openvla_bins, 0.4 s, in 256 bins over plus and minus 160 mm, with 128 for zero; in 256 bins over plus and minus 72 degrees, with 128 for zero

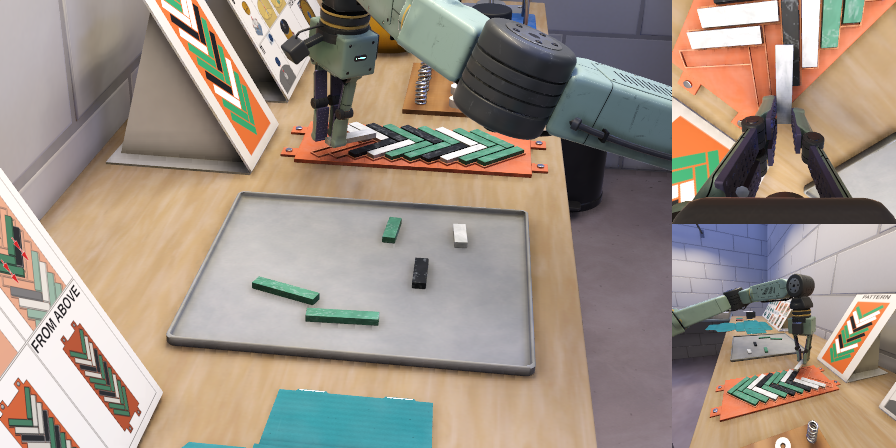R -3 -125 1404, -9 85 52, 54 48 -69, 14. Base. Camera 586, 1 -89 -46

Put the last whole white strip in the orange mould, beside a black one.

131 128 140 128 124 126 1 128 128 128
